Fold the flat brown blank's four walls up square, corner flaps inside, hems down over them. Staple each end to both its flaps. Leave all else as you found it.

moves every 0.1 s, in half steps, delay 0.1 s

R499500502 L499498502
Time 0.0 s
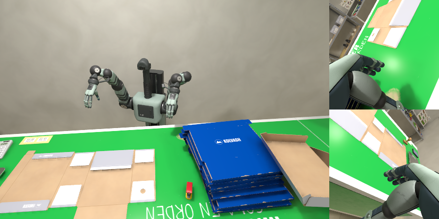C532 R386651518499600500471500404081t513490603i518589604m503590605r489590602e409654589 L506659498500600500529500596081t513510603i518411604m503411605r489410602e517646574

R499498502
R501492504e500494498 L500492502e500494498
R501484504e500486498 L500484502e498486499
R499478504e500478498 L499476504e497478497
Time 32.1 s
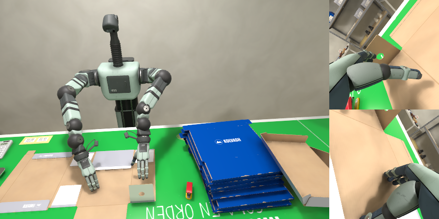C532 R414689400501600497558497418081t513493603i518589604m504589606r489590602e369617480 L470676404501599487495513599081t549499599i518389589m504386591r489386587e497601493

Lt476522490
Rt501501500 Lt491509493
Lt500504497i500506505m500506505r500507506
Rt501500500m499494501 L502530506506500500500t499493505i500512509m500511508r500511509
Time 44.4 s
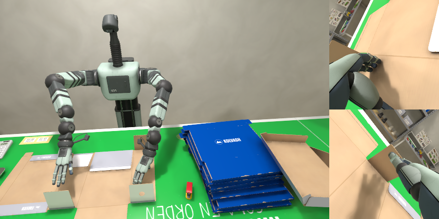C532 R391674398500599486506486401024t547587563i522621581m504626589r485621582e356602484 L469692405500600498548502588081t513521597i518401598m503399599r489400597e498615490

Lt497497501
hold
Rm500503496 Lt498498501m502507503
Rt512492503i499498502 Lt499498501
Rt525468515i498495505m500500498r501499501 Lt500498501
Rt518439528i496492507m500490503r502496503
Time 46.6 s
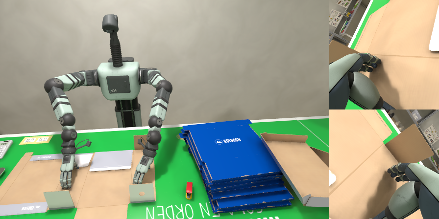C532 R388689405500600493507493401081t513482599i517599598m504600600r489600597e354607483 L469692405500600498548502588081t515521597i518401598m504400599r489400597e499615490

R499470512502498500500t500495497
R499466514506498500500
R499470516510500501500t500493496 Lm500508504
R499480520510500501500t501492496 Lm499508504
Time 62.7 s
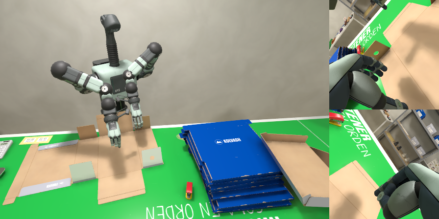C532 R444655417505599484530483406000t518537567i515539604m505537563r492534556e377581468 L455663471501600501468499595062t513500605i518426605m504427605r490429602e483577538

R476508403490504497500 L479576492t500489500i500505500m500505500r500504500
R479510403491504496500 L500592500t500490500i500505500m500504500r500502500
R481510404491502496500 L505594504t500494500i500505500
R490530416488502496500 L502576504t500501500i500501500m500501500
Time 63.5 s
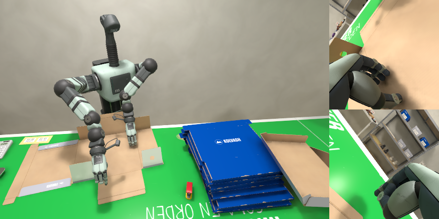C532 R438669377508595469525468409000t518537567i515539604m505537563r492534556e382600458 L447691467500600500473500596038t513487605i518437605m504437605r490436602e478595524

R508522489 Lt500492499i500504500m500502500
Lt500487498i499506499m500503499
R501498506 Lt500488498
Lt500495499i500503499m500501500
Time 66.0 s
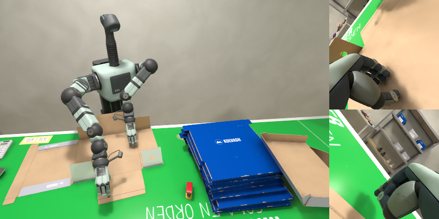C532 R440679372510593464524463410000t518537567i515539604m505537563r492534556e387609457 L447691466500600499473501596029t513481603i517440605m504439605r490436602e478596524

R498548503
R498530503
L501514508
hold
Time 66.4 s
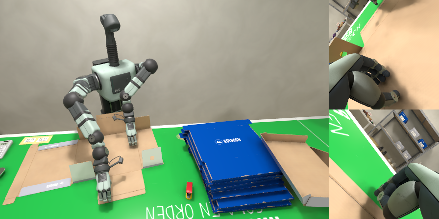C532 R440687372510593464524463410000t518537567i515539604m505537563r492534556e388614456 L447691466500600499473501596029t513481603i517440605m504440604r490436602e478596524

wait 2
R499502502
R499506502
R502508501
R502508501
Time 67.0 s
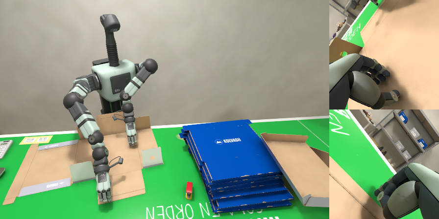C532 R439688372510593464524463410000t518537567i515539604m505537563r492534556e388615456 L447691466500600499473501596029t513481603i517440605m504439604r490436602e478596524

R500508503
R500506503
R502506501
R502506501
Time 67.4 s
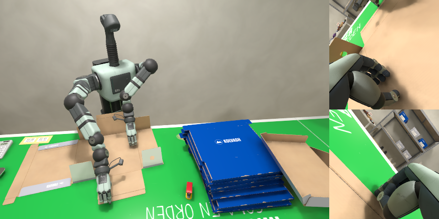C532 R439690372510593464524463410000t518537567i515539604m505537563r492534556e389617456 L447691466500600499473501596029t513481603i517440605m504439604r490436602e478596524

R500498503
hold
R502500501i500502501
R502500501i500501500
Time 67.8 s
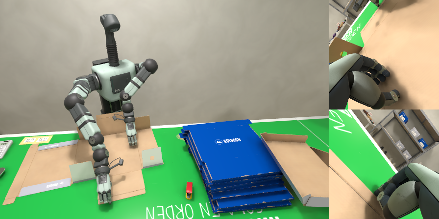C532 R439690372510593464524463410000t518537567i515539604m505537563r492534556e389616456 L447691466500600499473501596029t513481603i517439605m504439604r490436602e478596524

hold
hold
R500500503
R500500507
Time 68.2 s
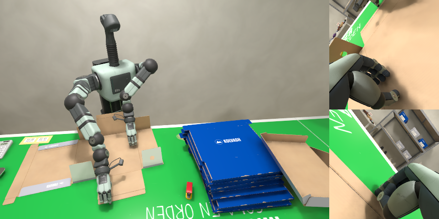C532 R440690372510593464524463410000t518537567i515540604m505537563r492534556e389616456 L447691466500600499473501596029t513481603i517439605m504439604r490436602e478596524

R497500510 L501516506
R496500512i500499500
R496500512
R497494508502500501500i500496499
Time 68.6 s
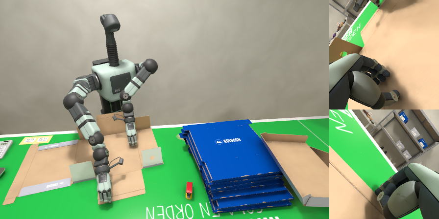C532 R439690374510593464524463411000t518537567i514542605m505537563r492534556e388615456 L447691466500600499473501596029t513481603i517440605m504440604r490436602e478596524

R499486504503500502500i500497499
R500482503503500502500i500497499
R502478501504500501500i500501500
R500474503506500502500i500501500
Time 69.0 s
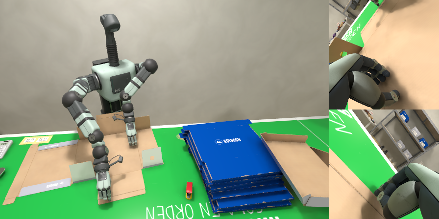C532 R439688375509593466525464410000t518537567i515539604m505537563r492534556e387613456 L447691466500600499473501596029t513481603i517440605m504440604r490436602e478596524

R499468504508500503500
R500468507510500503500
R499468509510500503500i500501500
R497464510510500503500
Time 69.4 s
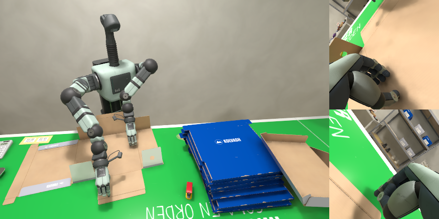C532 R438682376508595471525470408000t518537567i515538604m505537563r492534556e386608457 L447691466500600499473501596029t513481603i517440605m504440604r490436602e478596524

R497462515512500504500i500501500
R498462516512500504500i499503501
R498462516513500502500
R497464520515500503500i500501501
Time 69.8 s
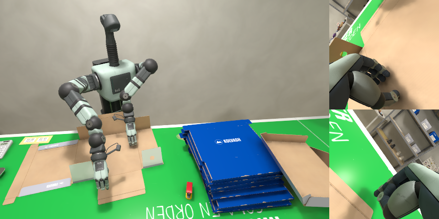C532 R437674379505598479526479406000t518537567i515538604m505537563r492534556e385602458 L447691466500600499473501596029t513481603i517440605m504440604r490436602e478596524

R495468524514500505500i500501500
R496470526512500504500i500501500
R493468527515500503500
R490466535521500505500i500499500
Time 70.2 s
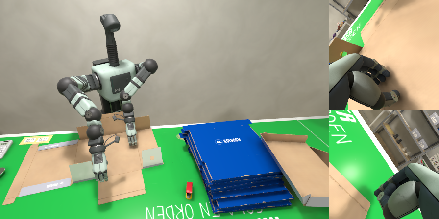C532 R436667384503599489527489404000t518537567i515539604m505537563r492534556e384596460 L447691466500600499473501596029t513481603i517440605m504440604r490436602e478596524

R490468545522500507500
R492478539514500505500i500499500
R494490528508500503500i500501500
R495496521
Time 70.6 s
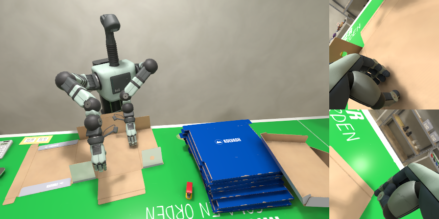C532 R434660392499600503527503404000t518537567i515539604m505537563r492534556e382590463 L447691466500600499473501596029t513481603i517440605m504440604r490436602e478596524

R495498521
R492500531496500499500
R490502537491500499500i500501500
R494500525494500498500 L501514508
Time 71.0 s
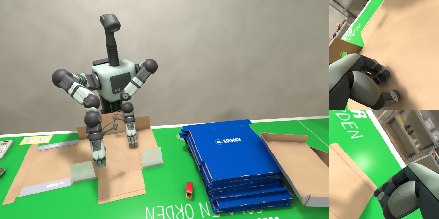C532 R432660398499600503527503404000t518537567i515538604m505537563r492534556e378588464 L447691466500600499473501596029t513481603i517440605m504440604r490436602e478596524

Ri500501500
Ri500501500
hold
Ri500501500
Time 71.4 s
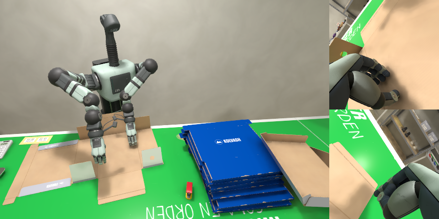C532 R431660401500600500527500404000t518537567i515537604m505537563r492534556e375586464 L447691466500600499473501596029t513481603i517440605m504439604r490436602e478596524

L501516506
R499500502
Ri500501500
hold
hold
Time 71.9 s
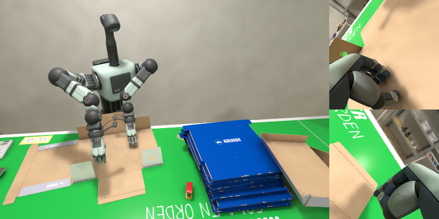C532 R431660401500600500527500404000t518537568i515537604m505537563r492534556e375586464 L447691466500600499473501596029t513481603i517440605m504440604r490436602e478596524

R508522471494500498500e513526485
R516544445487500498500e528546476
R517554433485500497500
R518550434485500497500
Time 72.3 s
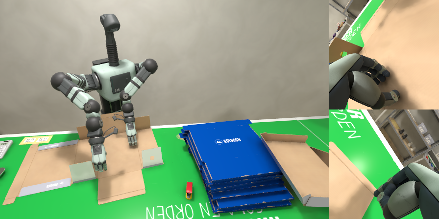C532 R433666393501600495527494404000t518537568i515537603m505537563r492534556e378591462 L447691466500600499473501596029t513481603i517440605m504440604r490436602e478596524

R517550436485502497500
R516550437486500495500 L501514508
R517550436486500495500
R515548442486500495500
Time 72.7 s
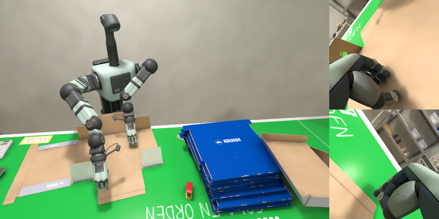C532 R437678377504599485526484405000t518537568i515537603m505537563r492534556e386604458 L447691466500600499473501596029t513481603i517440605m504440604r490436602e478596524

R511542468491500499500
R503536492496500499500
R500534503
R499532504
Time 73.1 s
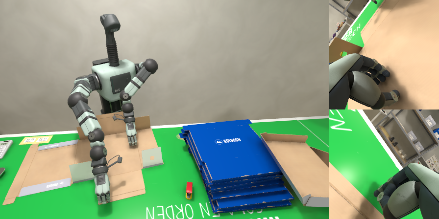C532 R439688371505598480526479406000t518537568i515537603m505537563r492534556e393616456 L447691466500600499473501596029t513481603i517440605m504439604r490436602e478596524

R500520503
hold
hold
R500504507i499502501 L501516506
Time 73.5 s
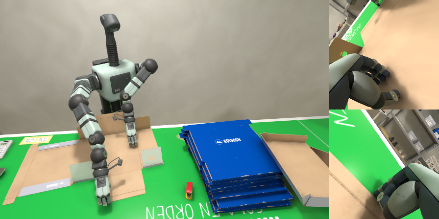C532 R439690371506598479525479406000t518536568i515537603m505537563r492534556e393618456 L447691466500600499473501596029t513481603i517439605m504439605r490436602e478596524

R499504512
R498504513i499503501
R498506513i499503501
R495506514
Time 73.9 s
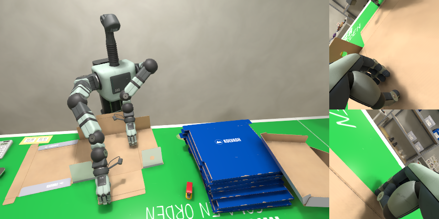C532 R439690373506598479526478406000t518537567i514541605m505537563r492534556e392617456 L447691466500600499473501596029t513481603i517440605m504439604r490436602e478596524

R495506514
Ri500498499
Ri500497499
Ri501494498
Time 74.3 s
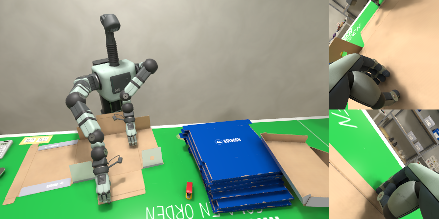C532 R438690374506598479525478406000t518537567i513546606m505537563r492534556e391615456 L447691466500600499473501596029t513481603i517440605m504439604r490436602e478596524

Ri501491497
hold
Ri501492498
R498506506
R498502506503500502500i501493498
R498498506505500504500i501494498
R499494504506500502500i501494498
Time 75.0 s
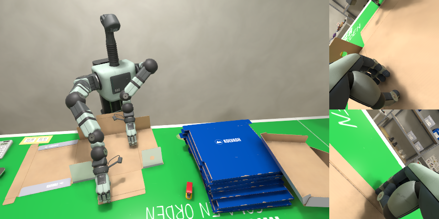C532 R438690374506598480525479406000t518537567i514542605m505537563r492534556e390615456 L447691466500600499473501596029t513481603i517440605m504440604r490436602e478596524

R500488503506500502500
R500484503504500501500 L501514508
R500480503504500501500i500501500
R499472504508500503500
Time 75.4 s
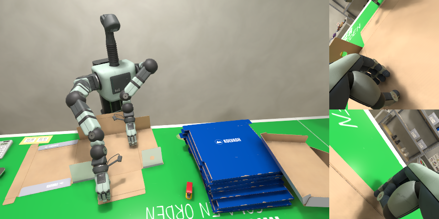C532 R438687375504599484526483405000t518537567i515537604m505537563r492534556e391613457 L447691466500600499473501596029t513481603i517440605m504439604r490436602e478596524

R501464506510500503500
R501472506508500503500
hold
hold
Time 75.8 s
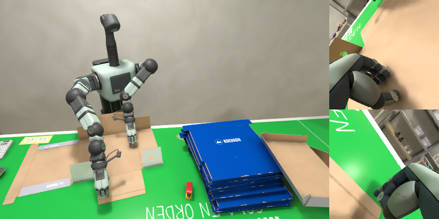C532 R438682375503599489526489404000t518537567i515537604m505537563r492534556e392610457 L447691466500600499473501596029t513481603i517439605m504439604r490436602e478596524

L501516506
hold
Ri499504501
Rt499501506i498511503
Rt498495523i497527505
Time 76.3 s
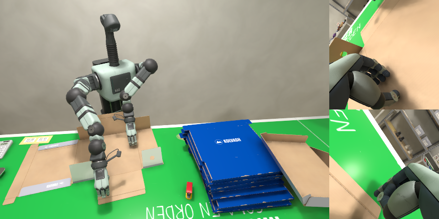C532 R438682376502599490526489404000t518537568i515538604m505537563r492534556e392610457 L447691466500600499473501596029t513481603i517440605m504440604r490436602e478596524

Rt496475536i497537503
Rt496455529i500541498
Rt497459513i501528495
hold
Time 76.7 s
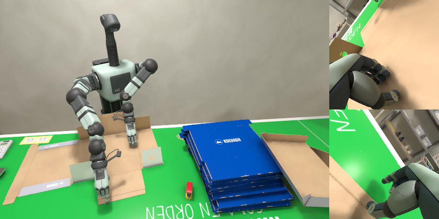C532 R438682376502599490526489404040t513506606i512580606m505537563r492534556e392610457 L447691466500600499473501596029t513481603i517440605m504440604r490436602e478596524

Rt500490498
Rt500496499
hold
R497504500504500501500t500506501i500498500
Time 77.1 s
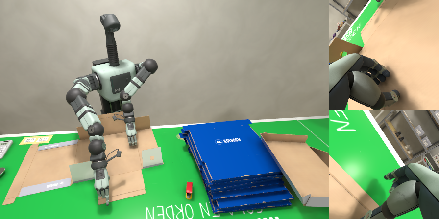C532 R438682376502599490526489404059t513490603i513585605m505537563r492534556e392610457 L447691466500600499473501596029t513481603i517440605m504440604r490436602e478596524

R486516499513500502500t500510499i500494498
R476528500519500504500t500511494i500492493
R472532502521500505500t500510490i500491489
R476526502518500506500t500510488i500492487
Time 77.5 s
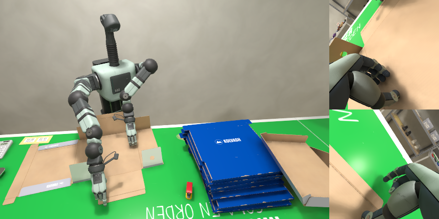C532 R434686376500600500526500404042t513501601i513575602m505537563r492534556e394613457 L447691466500600499473501596029t513481603i517440605m504440604r490436602e478596524

Rt500506496i500496497
R498502503t500511498i501491499m500500498r500500498 L501514508
Rt500500499i500499498m500500499r500500499
Rt500501498i500500499
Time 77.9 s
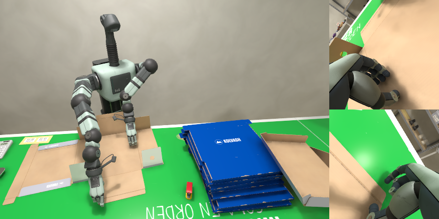C532 R431689376498600506526507404027t513512594i514566595m505537562r492534555e396618457 L447691466500600499473501596029t513481603i517440605m504439604r490436602e478596524

Rt500508498i501493497m500500499r500500499
Rt500500498i500500498m500500501r500500501
Ri499502498
hold
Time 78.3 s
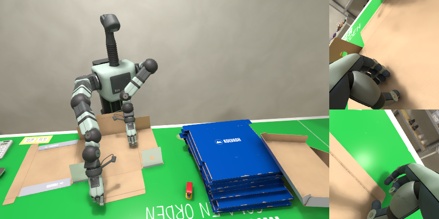C532 R431689376498600506526507404026t513513591i514566591m505537562r492534555e396618457 L447691466500600499473501596029t513481603i517440605m504439604r490436602e478596524

hold
hold
R501506506502500501500
R501514506504500501500
R499510504
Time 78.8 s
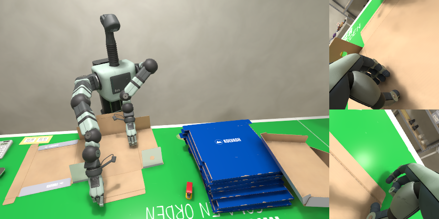C532 R431689376498600507526507404029t513511591i513568591m505537562r492534556e396618457 L447691466500600499473501596029t513481603i517440605m504439604r490436602e478596524

hold
hold
hold
R500502503
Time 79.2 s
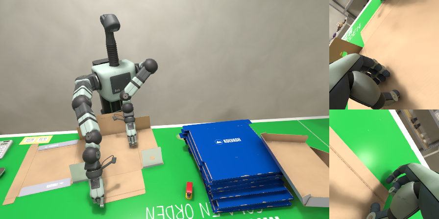C532 R431690376498600508526509404029t513511591i513568591m505537562r492534556e397620457 L447691466500600499473501596029t513481603i517440605m504439604r490436602e478596524

R500506503
R500508503
R500508503
R499508504
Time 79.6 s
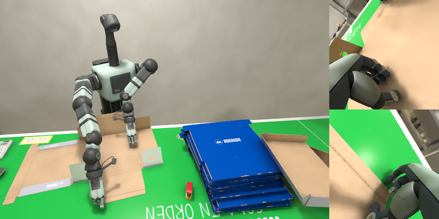C532 R431692376498600508526509404029t513511591i513568591m505537562r492534556e397621457 L447691466500600499473501596029t513481603i517440605m504439604r490436602e478596524

R499508504
R500498503i500500501
L501516506
hold
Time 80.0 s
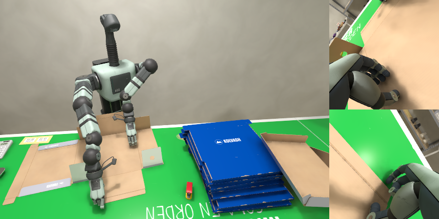C532 R431692376498600508526508404029t513511591i513568591m505537562r492534556e397621457 L447691466500600499473501596029t513481603i517439605m504439604r490436602e478596524

R499500504
hold
hold
R500502507
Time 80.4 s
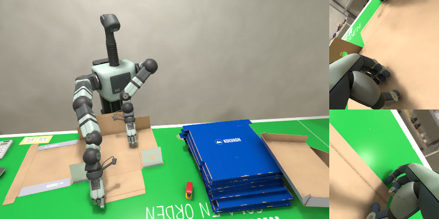C532 R431692376498600508526508404029t513511591i513568592m505537562r492534556e397621457 L447691466500600499473501596029t513481603i517440605m504440604r490436602e478596524

R499504509502502501500
R497504510
R497504515
R497504515
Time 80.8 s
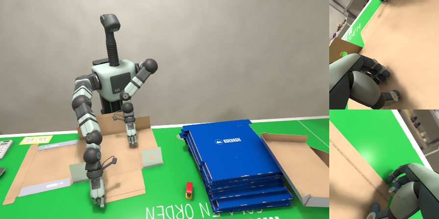C532 R431692377498600508525509404029t513511591i513568591m505537562r492534556e396620457 L447691466500600499473501596029t513481603i517440605m504440604r490436602e478596524

R497504515
hold
R499504509i500496500
Ri500494500
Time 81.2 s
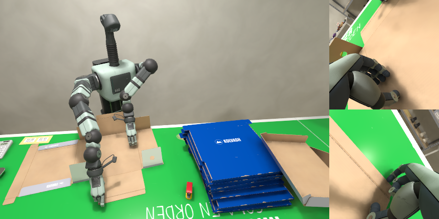C532 R431692379498600508525508404031t513511591i512572592m505537562r492534556e394617457 L447691466500600499473501596029t513481603i517440605m504440604r490436602e478596524

Ri501493500 L501514508
Ri501492499
R497504508i501492499
R497496508i501491499
R497488508506500502500
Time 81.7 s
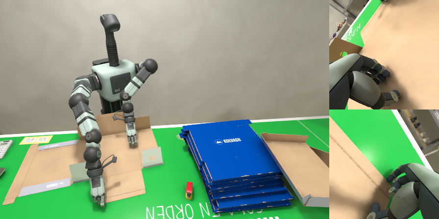C532 R431692379498600508525508404031t513511591i513571592m505537562r492534556e394616457 L447691466500600499473501596029t513481603i517440605m504440604r490436602e478595524

R497482508506500502500i501490499
R499478509506500502500i501489498
R499474512508500503500i501488498
R498470513508500503500
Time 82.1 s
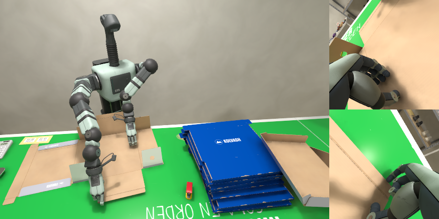C532 R431688379497599512526512404031t513511591i513571592m505537562r492534556e395615457 L447691466500600499473501596029t513481603i517440605m504440604r490436602e478595524

R497468515510500503500i501487497
R497470518510500503500
R497482515i502487497
Ri502487497
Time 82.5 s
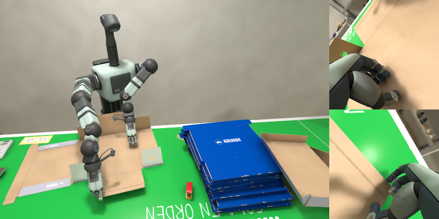C532 R430680380495598517525518405030t513511591i513570591m505537562r492534556e397612458 L447691466500600499473501596029t513481603i517440605m504440604r490436602e478595524

R499504512i502487498
hold
R498504513504500501500
R497490518510500503500i501488498
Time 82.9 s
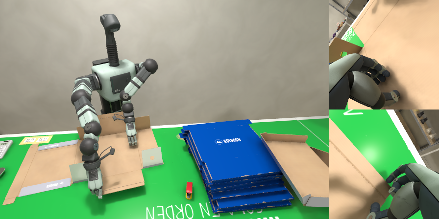C532 R430680380495598517525518405029t513511591i513568591m505537562r492534556e397612458 L447691466500600499473501596029t513481603i517440605m504440604r490436602e478595524

R497474525515500506500
R496468529518500506500i501488498
R496468529519500504500i501488499
R495470534518500503500
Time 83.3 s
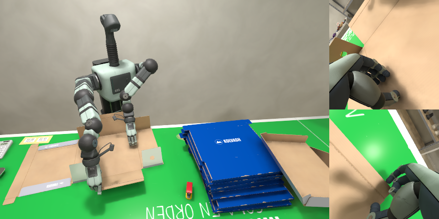C532 R430674382493597525524526407028t513511591i513567590m505537562r492534556e401612459 L447691466500600499473501596029t513481603i517440605m504440604r490436602e478595524

R494474538516498505500
R496476539516498505500i500494501
R496476539518498506500i500497502
R495474548520498507500i499501503
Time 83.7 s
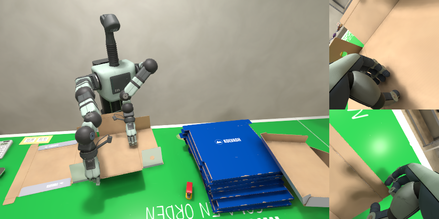C532 R428665388491593536524537410024t513511591i514558588m505537562r492534556e403608461 L447691466500600499473501596029t513481603i517440605m504439604r490436602e478595524

R489470556518500506500i498504504
R486470564516500505500i498506504 L501516506
R483476567513500502500i498507504
R481486570509500501500i498508503
